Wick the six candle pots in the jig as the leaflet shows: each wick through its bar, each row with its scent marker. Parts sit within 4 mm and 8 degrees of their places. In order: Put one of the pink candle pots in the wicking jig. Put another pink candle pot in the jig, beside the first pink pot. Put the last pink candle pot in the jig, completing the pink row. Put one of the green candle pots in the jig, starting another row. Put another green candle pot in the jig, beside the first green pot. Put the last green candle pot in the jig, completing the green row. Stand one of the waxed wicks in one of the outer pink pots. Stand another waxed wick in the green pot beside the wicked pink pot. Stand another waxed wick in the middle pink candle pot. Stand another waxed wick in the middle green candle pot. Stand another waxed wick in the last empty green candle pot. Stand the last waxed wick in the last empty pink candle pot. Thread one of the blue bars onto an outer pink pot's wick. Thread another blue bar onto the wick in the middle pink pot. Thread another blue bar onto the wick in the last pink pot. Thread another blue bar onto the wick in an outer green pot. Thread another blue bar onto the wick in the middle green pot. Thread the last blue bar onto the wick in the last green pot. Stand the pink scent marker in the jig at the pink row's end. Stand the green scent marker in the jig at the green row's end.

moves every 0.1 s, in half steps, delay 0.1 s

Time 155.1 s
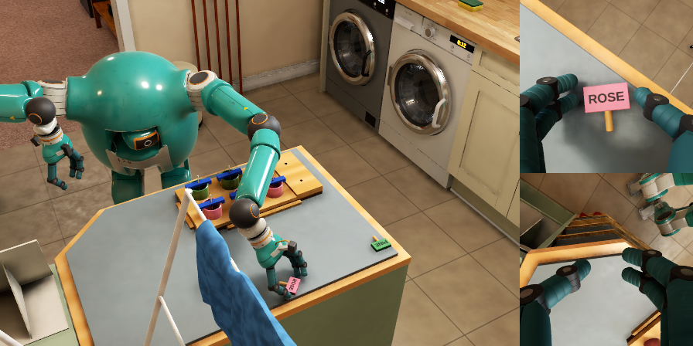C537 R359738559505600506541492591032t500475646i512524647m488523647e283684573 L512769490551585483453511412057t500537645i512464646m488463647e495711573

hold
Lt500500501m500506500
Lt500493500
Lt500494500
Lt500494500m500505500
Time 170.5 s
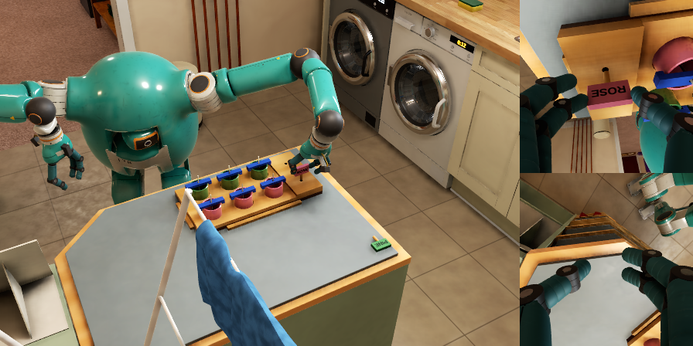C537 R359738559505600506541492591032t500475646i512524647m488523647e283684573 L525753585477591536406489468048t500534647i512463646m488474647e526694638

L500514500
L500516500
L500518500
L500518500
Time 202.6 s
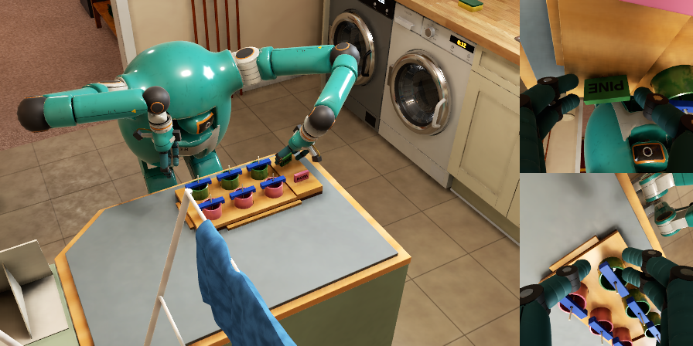C537 R428738571503600507506492600032t500475646i512524647m488523647e352684557 L513759607463585538420492440056t500537646i512464646m488464647e558699655

hold
hold
Lt500493500m500505500
hold
Lt500493500
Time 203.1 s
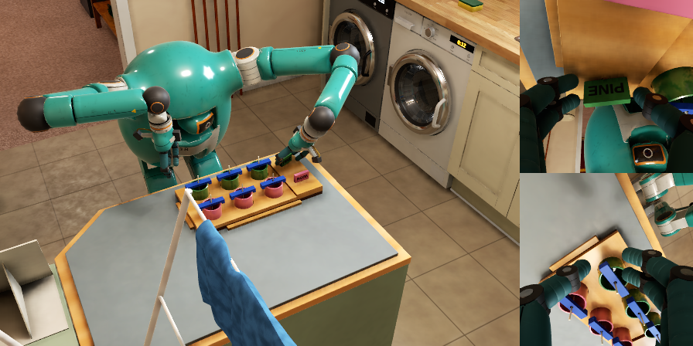C537 R428738571503600507506492600032t500475646i512524647m488523647e352684557 L513760607463585538420492440050t500533646i512464646m488467647e558699655

Lt500493500m500505500
Lt500493500m500505500
Lt500493500m500504501
Lt500493500m500505501
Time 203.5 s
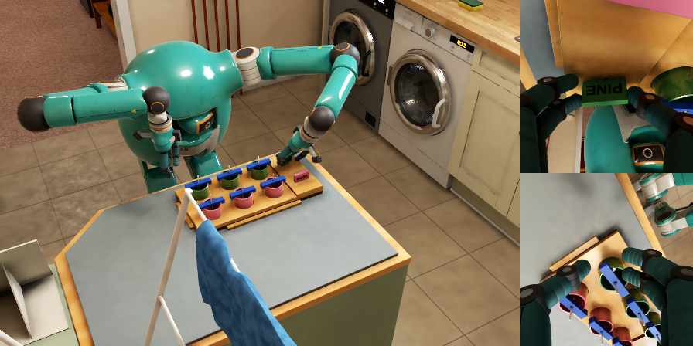C537 R428738571503600507506492600032t500475646i512524647m488523647e352684557 L513759607463585538420492440045t500529646i512464646m488468647e558699655

Lt500491499
Lt500490498
Lt500488497m500506499
Lt500488496
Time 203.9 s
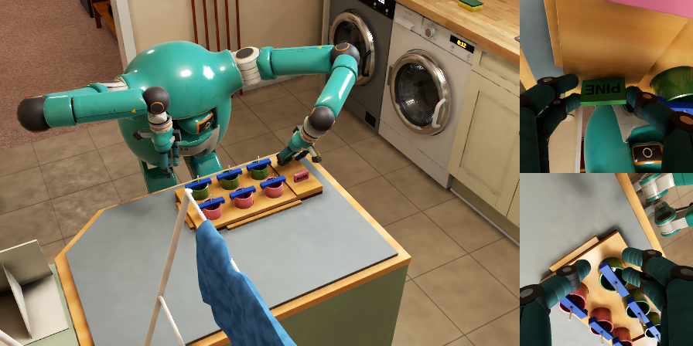C537 R428738571503600507506492600032t500475646i512524647m488523647e352684557 L513759607463585538420492440044t500527646i512464646m488467649e558699655

hold
L503502501500502500500
L503502501500514500500
L500502500500526500500
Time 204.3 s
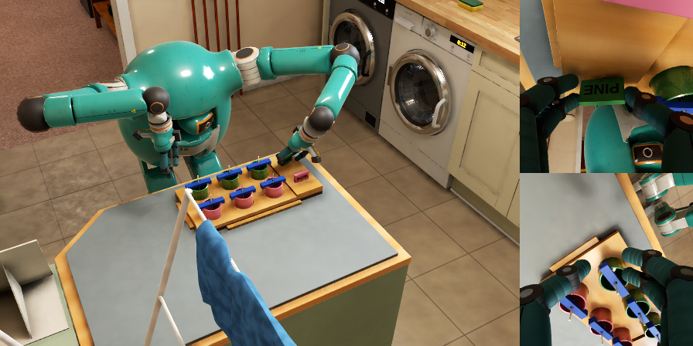C537 R428738571503600507506492600032t500475646i512524647m488523647e352684557 L513759607464585539418491443043t500526646i512464646m488466649e558699654

L500502500502532499500
L500502500502532499500e489496472
L500502500500534500500
L500502500499532498500
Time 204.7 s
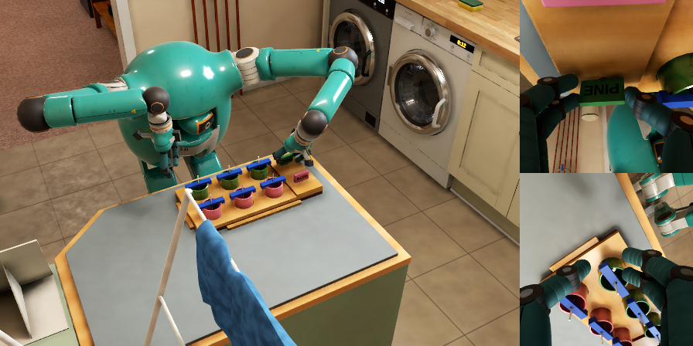C537 R428739571503600507506492600032t500475646i512524647m488523647e352684557 L512759607474585547407491464043t500526646i512464646m488466649e556699648

L502502499499520498500t500496500
L504502501500508500500t500493500
L504502501
Lt500490498
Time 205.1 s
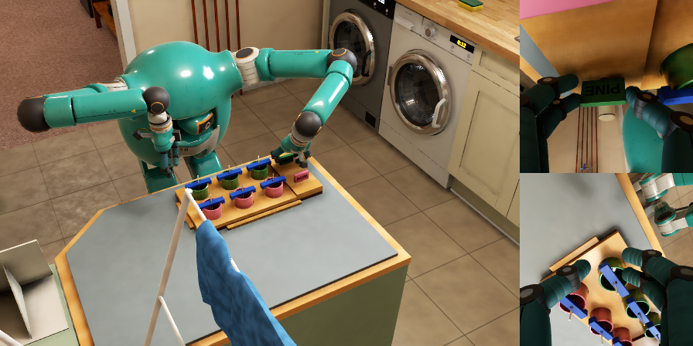C537 R428738571503600507506492600032t500475646i512524647m488523647e352684557 L512759607478585548404491472044t500527647i512464646m488467648e555699646

Lt500492498m500505499
L503502501t500497499m500502500
Lt500501500i500499500m500499500
L503498501t500503500i500497500m500498500
